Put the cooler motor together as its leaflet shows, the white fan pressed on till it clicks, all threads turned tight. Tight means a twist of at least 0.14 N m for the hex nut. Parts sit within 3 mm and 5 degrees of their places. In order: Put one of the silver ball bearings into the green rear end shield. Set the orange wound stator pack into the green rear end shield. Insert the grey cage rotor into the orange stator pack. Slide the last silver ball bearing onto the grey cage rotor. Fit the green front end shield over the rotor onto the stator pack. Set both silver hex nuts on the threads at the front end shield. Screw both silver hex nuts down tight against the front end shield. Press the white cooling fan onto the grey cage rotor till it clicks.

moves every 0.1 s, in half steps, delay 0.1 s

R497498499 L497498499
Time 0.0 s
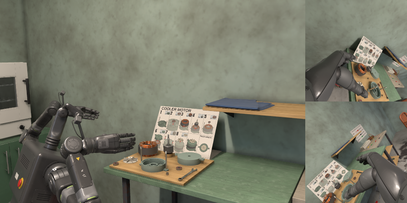C508 R465581549532517593595488470096t515488623i521606624m504606625r487607622l472604602e451641477 L407580683584524452452492412096t515512623i521394624m504394625r487393622l472396602e302622706

R497494497 L497494499e500498500
R496486495e503490503 L495486498e499490498
R492472492501500497500e508478508 L494472496501500497500e497478497
R484452487502500495500e504464505 L493462494e491464493
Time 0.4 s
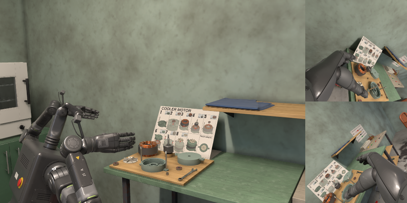C508 R465579549532517593595488470096t515488623i521606624m504606625r487607622l472604602e452640477 L407579683584524452452492412096t515512623i521394624m504394625r487393622l472396602e302621706

R472434479506500493500e495450498 L494454496e490454491
R460416473507500491500e487436490 L494446496e501454497
R454406469509500490500e483426486 L497440497e512454503
R454404469508500488500e482422484 L499440498500500500500e517456504
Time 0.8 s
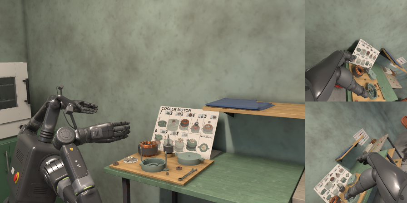C508 R459565545532512594594484470096t515488623i521606624m504606625r487607622l472604602e451631477 L406570682585523452452493412096t515512623i521394624m504394625r487393622l472396602e301613705

R461420475507500491500e484436487 L500450500e504456498
R466430477505500491500e485444489 L500456500e494454492
R466430477506500493500e485444491 L498454501e492454492
R466428476505500491500e485442491 L497452499e492450491
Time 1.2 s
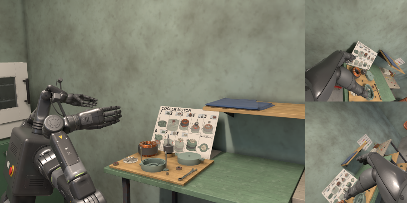C508 R452550540533506594593479469096t515488623i521606624m504606625r487607622l472604602e448618475 L406560682584523452452493412096t515512623i521394624m504394625r487393622l472396602e302605705

R466428476505500491500e485442489 L500452500e497452493
R469432478505500491500e485446491 L500454500e497454493
R470430480506500493500e485442491 L503452501e498454494
R470430480506500493500e485440491 L501450502e497450493
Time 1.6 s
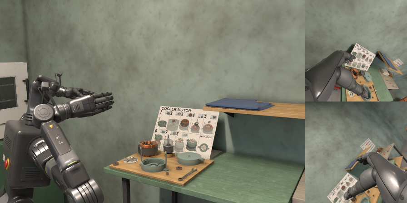C508 R445536535533501594592476468096t515488623i521606624m504606625r487607622l472604602e445607473 L405551682584523452452493412096t515512623i521394624m504394625r487393622l472396602e301596704

R470434480504500494500e487444490 L501454502e497452493
R472436479504500494500e487446490 L501454502e499454494
R475438482504500494500e488448492 L503454501e499454494
R476438484504500494500e488448492 L503454501e500454496
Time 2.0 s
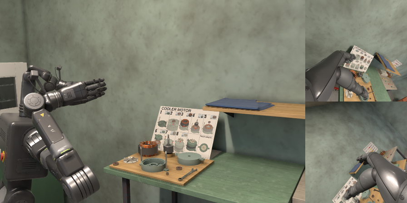C508 R440523531533496594590473467096t515488623i521606624m504606625r487607622l472604602e442596471 L405542682585523452452493412096t515512623i521394624m504394625r487393622l472396602e301587702

R477442486504500494500e489450494 L503456501e499456494
R477440486504500494500e489448494 L503456501e499456494
R478438483505500496500e491446493 L503452503e502454495
R478440485503500497500e491446493 L502452504e503454497
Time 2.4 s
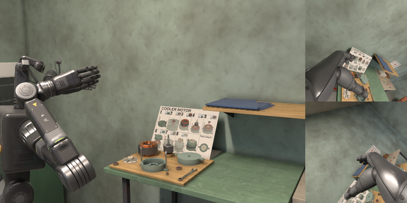C508 R435512528533493594589470466096t515488623i521606624m504606625r487607622l472604602e440586469 L406533682584523452452493413096t515512623i521394624m504394625r487393622l472396602e301578701

R482444488503500497500e491450495 L503456503e502456495
R483442490502500495500e491448495 L503454503e502454495
R485444489503500497500e491450495 L503454503e502454495
R485442489503500497500e491448495 L503454503499500503500e505454496
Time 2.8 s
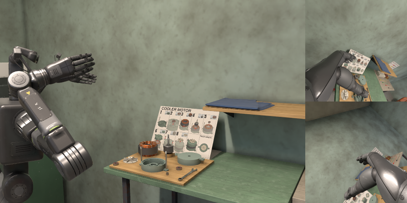C508 R431500526533490594588468466096t515488623i521606624m504606625r487607622l472604602e438576468 L406524683584523452452493412096t515512623i521394624m504394625r487393622l472396602e301570700

R485444491503500497500e494450496 L503456503e505456496
R488448492e496452500 L503458503e500456496
R493458494501500497500e499460503 L503464503e493460494
R497468497e499472503 L503474503e496470495
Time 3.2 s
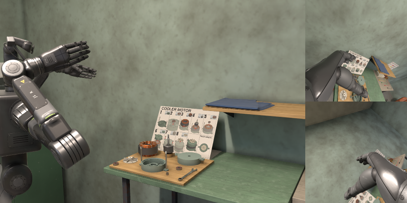C508 R428490523532488594588467465096t515488623i521606624m504606625r487607622l472604602e437566467 L406516683584524452452492413096t515512623i521394624m504394625r487393622l472396602e302561699

R498480501e497482499 L503484503
Re499492498 L503494503
hold
hold
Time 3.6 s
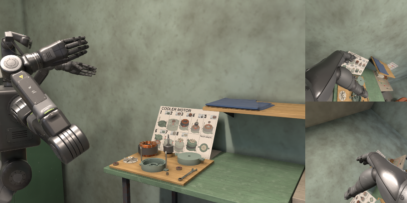C508 R427487523532487594588466465096t515488623i521606624m504606625r487607622l472604602e437562468 L407513683584524452452492413096t515512623i521394624m504394625r487393622l472396602e301557699

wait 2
Ri499500500m500490500r500497501
Ri497500500m500466493r500476499l501488505
R503498501i495500500m501445471r501442481l505457504
Ri495500500m502452457r502441455l507438480
Rm501474462r503464451l505451456
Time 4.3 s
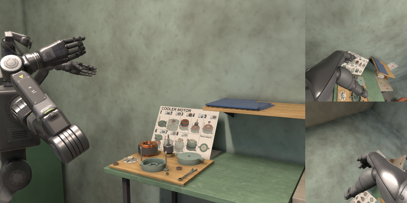C508 R427487523532487594588466465084t515488623i518605624m505569616r487576619l474587608e437562468 L407513683584524452452492413096t515512623i521394624m504394625r487393622l472396602e301557699

Rl503479459
Rm501498493
Rm501500495l500501492
Rr500500498
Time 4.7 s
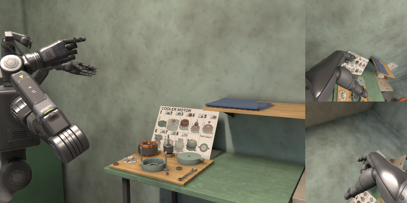C508 R427487523532487594588466465071t515488623i515605624m506543578r490540571l479538564e437562468 L407513683584524452452492413096t515512623i521394624m504394625r487393622l472396602e301557699

Rr500500498l500501497 Li499500500m500504500
Rr500500498 Li498500500m500524497r500516501l500505502
Rr500500498 Li496500500m501550480r500543492l502529507
Rr500500498 Li495500500m502554456r502562465l506558491
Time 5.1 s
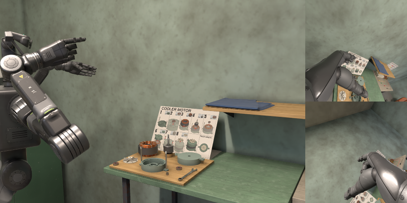C508 R427487523532487594588466465072t515488623i515605624m507544574r490540569l479539560e437562468 L407513683584524452452492413096t515512623i520394624m504402625r487397622l472397603e301557699

Lm502533457r503547448l507558463
Rr500500499 Lm501512475l505531455
Lm500503493r501503481l501507468
Lm500501495l500498488
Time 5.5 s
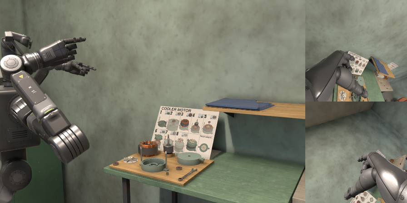C508 R427487523532487594588466465072t515488623i515605624m507544574r490540567l479539560e437562468 L407513683584524452452492413071t515512623i515396624m506455579r490460574l479462573e301557699

Lr500499496l500500495
Ll500500498
R504498505t500503501i500491502 L503502503t500497501i500503501
R515498515493500499500t500509502i500486502 L510512502508500503500t500491501i500509501r500500499
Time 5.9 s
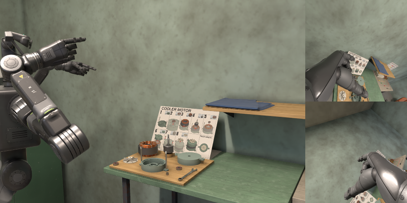C508 R427487523532487594588466465072t515488623i515605624m507544574r490540567l479539560e437562468 L407513683584524452452492413071t515512623i515396624m506456575r490460567l479461560e301557699

R530498529486498497500t500511501i500484497 L517528504516502506500t500489501i500512501
R547498545477496497500t500512500i500488492 L527548502528506510500t500488500
R560502559471496497500t500509497i500489485 L534566503537508515500t500488500i500504498
R573510575463496494500t500509492i501490486 L538584501546510517500t500487500i500506499
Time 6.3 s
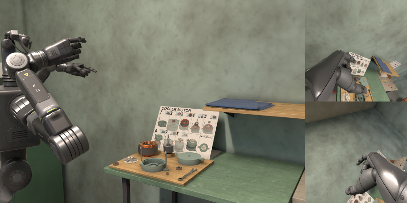C508 R432487527531494595587463469050t515500625i515586622m507544574r490540567l479539560e437563468 L409518683583531453451499413053t515500624i515409626m506456575r490460566l479461560e302558699

R583518587459496491500t500512484i500497492 L539598501552514521500t500487500i500510500
R586530594457494490500t501510485i501497496 L538610497558518523500t500499500i500503500
R585542598456494488500t500505495i500500499 L534616494562520524500t501485499i501515499m500500498r500500498l500499499
R580554596458494488500t500508502i502489497m500500498r500501498l500500498 L529620492562524524500t500499500i500502500m500500499r500500499l501500500
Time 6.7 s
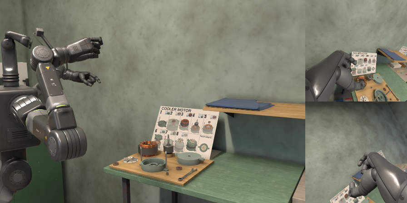C508 R446491543528518594586452483031t516514610i516578608m507544574r490540567l479539560e435561466 L416537683573556461442520421035t515487624i515417626m506456575r490460566l479461560e304562698

R575564594457492486500t500502498i500499500m499500500r500500499l501500500 L523622488564528523500t499498500i499504500m500500501r499500500
R568572593457492486500t500506497i501494498m500500499r500500499l500500499 L515624485564530523500t499503500i499499500m500500501r500500501
R562580589459490485500t501515493i502488496m500500497r500500497l500500498 L509622481564532523500
R555588588459490485500t500498498i499503501m500500501r500500501l500500501 L503622477564536523500
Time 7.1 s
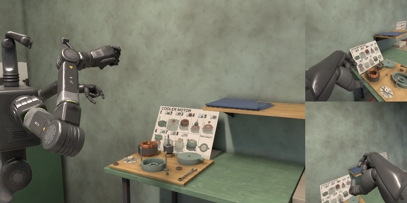C508 R461504560526542587582443503023t516520608i517573607m506544574r490540565l479539559e434556464 L420561682558579479426539445029t515484624i515422625m506456574r490460566l479461560e304566698

R549594584460488482500t500494499 L498620475562538524500
R540600579460486482500m500500502 L493616473559540521500
R534606575460484482500e500402511 L488606472555540518500
R527612569460484482500i500501500e510404524 L487588475546536515500
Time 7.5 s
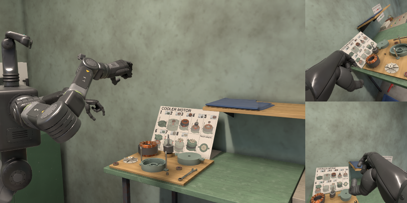C508 R471523576525561575575439525025t516519606i516575608m506543574r490540566l479539560e432542462 L419585678542591502411542483029t515484624i515423625m506456574r490460566l479461560e304570696

R519616566460482482500 L486570478538530512500
R512620560462480482500 L488548483525522509500
R508624553461478480500 L493534488518516506500
R501626548464478481500 L496516495
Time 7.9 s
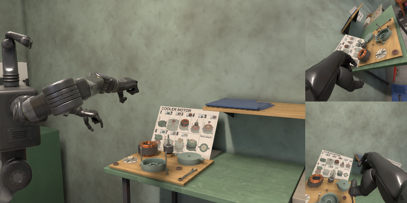C508 R475545587525577559563441550026t516518606i516576608m506544574r490540566l479539560e435524469 L417600674537591518407535512029t515484624i515423625m506456574r490460566l479461560e303572696

R494628542464476481500
R488630533465474480500 L500498500500500500500
R482628525465472480500 L500498500
R477624518468472481500
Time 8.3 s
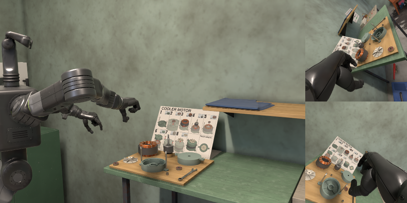C508 R475570595528586543546449572026t516518606i516576608m506544574r490540566l479539560e445520481 L416602673537591520407534517029t515484624i515423625m506456574r490460566l479461560e303573695

R475614513471474484500
R476598506477476486500
R478578500482480488500
R482556499485486491500
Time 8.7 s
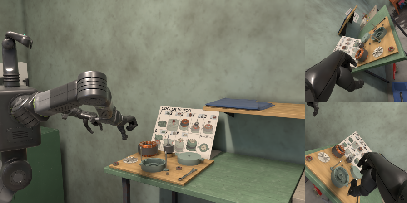C508 R471593597531590531527460588026t516518606i516576608m506544574r490540566l479539560e452523491 L416602673537591521407534517029t515484624i515423625m506456574r490460566l479461560e303573695

R486538497489490494500
R493520499
hold
hold
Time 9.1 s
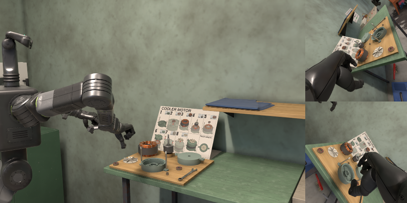C508 R468602597533591527518466592026t516518606i516576608m506544574r490540566l479539560e455525495 L416602673537591520407534517029t515484624i515423625m506456574r490460566l479461560e303573695

hold
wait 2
R497496499
hold
hold
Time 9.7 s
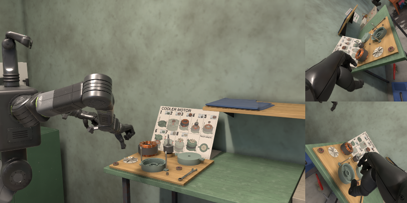C508 R468602597533591527518466592026t516518606i516576608m506544574r490540566l479539560e455525495 L416602673537591520407534517029t515484624i515423625m506456574r490460566l479461560e303573695

hold
R500498500 B500499500
B503495503
B507487508
B512478514
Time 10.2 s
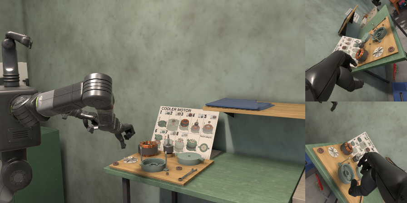C508 R468601597533591527518466592026t516518606i516576608m506544574r490540566l479539560e456525494 L416602673537591521407534516029t515484624i515423625m506456574r490460566l479461560e303573695

B517468519
B522461524
B526454528
B529448532
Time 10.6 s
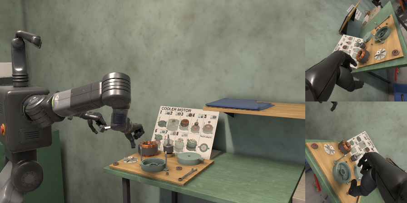C508 R481602598531591528512466593026t516518606i516576608m506544574r490540566l479539560e471526493 L425602671535591523406534511029t515484624i515423625m506456574r490460566l479461560e310573686

B530444534
B533441537
B535439538
B535439538
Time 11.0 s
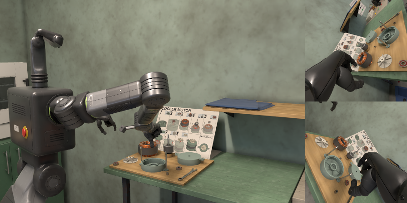C508 R503601598528590532502466594026t516518606i516576608m506544574r490540566l479539560e503525495 L439602665533591527406534501029t515484624i515423625m506456574r490460566l479461560e322573670

B534440538
B533442537
B531443534
B528448531
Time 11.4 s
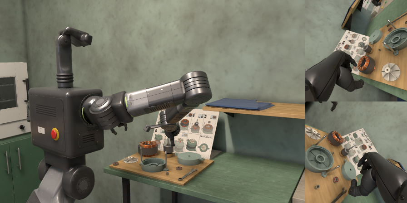C508 R526601602524591535492466594026t516518606i516576608m506544574r490540566l479539560e537525501 L455601662530591530406534491029t515484624i515423625m506456574r490460566l479461560e337573655

B525456527
B521463523
B516471519
B511479513
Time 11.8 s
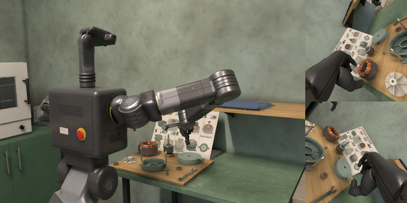C508 R541602608521591536485466593026t516518606i516576608m506544574r490540566l479539560e562525508 L466602662527591532407533483029t515484624i515423625m506456574r490460566l479461560e350572644

B507488507
hold
hold
hold
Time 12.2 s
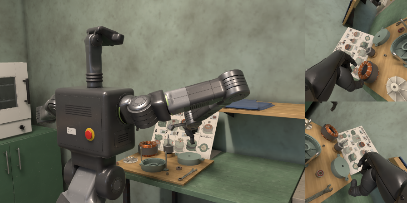C508 R545602610521591537483466593026t516518606i516576608m506544574r490540566l479539560e570525510 L469602662526591532408533482029t515484624i515423625m506456574r490460566l479461560e355573641

hold
hold
hold
hold
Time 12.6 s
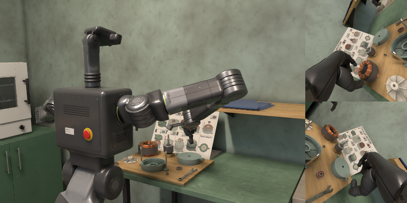C508 R544602610521591537483466593026t516518606i516576608m506544574r490540566l479539560e570525510 L468602662527591532408534482029t515484624i515423625m506456574r490460566l479461560e355573641

hold
hold
hold
R504498498
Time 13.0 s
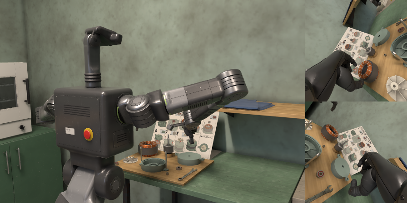C508 R545602610521591537483466593026t516518606i516576608m506544574r490540566l479539560e570525510 L468602662527591532408534482029t515484624i515423625m506456574r490460566l479461560e355573641

R513496495499504498500
R524492490501506497500
R535488485500510496500
R543486479499512494500
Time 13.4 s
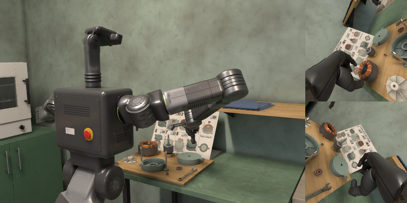C508 R548601609523590536485466593026t516518606i516576608m506544574r490540566l479539560e569525508 L468602662527591532408534482029t515484624i515423625m506456574r490460566l479461560e355573641

R554486475499516494500
R561484470499518494500
R565482464499520494500
R567480458499522494500
